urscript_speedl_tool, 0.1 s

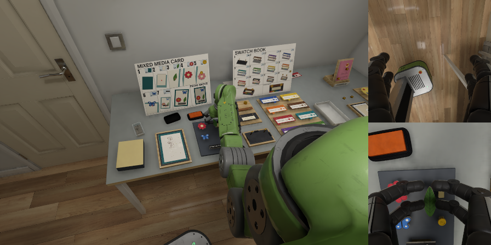R 166 729 606, -4 97 24, 99 0 15, 9, tips 18 -14 129, 18 11 129, -18 16 131, -18 -16 131. L -605 597 -13, -7 100 5, -9 -6 99, 126, tips 18 74 147, 18 -74 147, -18 -74 147, -18 74 147. Base. Head -27 51. Camera 1583, 0 78 63, 100 0 0

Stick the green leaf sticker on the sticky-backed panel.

speedl(in_tool([-0.104, -0.217, -0.041, -0.03, -0.06, 0.12]), a=5) # right
rq_move(236) # right
set_thumb([0.000, 0.000, 0.000]) # right
set_index([0.000, 0.000, 0.000]) # right
set_middle([0.000, 0.000, 0.000]) # right
set_ring([0.000, 0.000, 0.000]) # right
speedl(in_tool([0.003, -0.004, 0.001, 0.00, 0.00, 0.00]), a=5) # left
rq_move(0) # left
set_thumb([0.000, 0.000, 0.000]) # left
set_index([0.000, 0.000, 0.000]) # left
set_middle([0.000, 0.000, 0.000]) # left
set_ring([0.000, 0.000, 0.000]) # left
set_base([0.000, 0.000, 0.00])
set_head([0.00, 0.00])
